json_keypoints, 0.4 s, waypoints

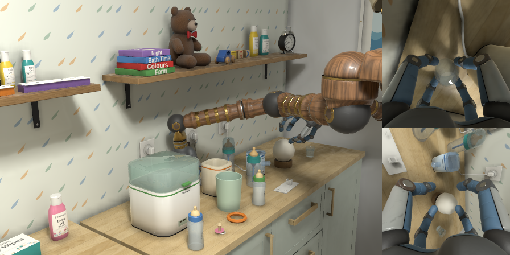R 624 -173 1050, 62 25 -74, 67 -66 34, 77, tips 0 -48 178, 49 0 179, 0 49 179, -49 0 179. L 792 306 875, -2 -15 -99, -7 -99 15, 59, tips 0 40 179, 39 0 180, 0 -39 179, -38 0 179. Base. Camera -605 1354 1561, 77 -59 -24, -61 -79 -2
{"right": {"points": [548.9, -203.2, 1139.2, 591.0, -141.2, 1033.6, 656.3, -205.5, 1066.9], "thumb": [0.0, -48.4, 178.5], "index": [48.9, 0.0, 178.8], "middle": [0.5, 48.6, 178.8], "ring": [-48.6, 0.2, 178.7]}, "left": {"points": [794.8, 323.9, 993.7, 789.4, 266.9, 881.1, 794.7, 345.0, 869.1], "thumb": [0.0, 40.0, 179.1], "index": [38.9, 0.2, 179.7], "middle": [0.0, -38.8, 179.4], "ring": [-38.0, 0.1, 178.9]}, "base": [0.0, 0.0, 0.000]}

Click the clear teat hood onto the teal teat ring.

{"right": {"points": [549.5, -203.2, 1139.6, 591.2, -140.9, 1034.0, 656.2, -205.8, 1066.4], "thumb": [0.0, -48.7, 178.4], "index": [49.6, -0.3, 178.3], "middle": [0.4, 49.1, 178.7], "ring": [-48.4, -0.2, 178.5]}, "left": {"points": [784.3, 331.4, 1021.1, 784.9, 284.3, 906.8, 782.1, 342.5, 898.0], "thumb": [0.0, 12.6, 166.6], "index": [0.0, 0.2, 158.3], "middle": [-0.1, 0.0, 158.9], "ring": [-1.9, 0.0, 159.5]}, "base": [-0.7, 0.0, 0.000]}
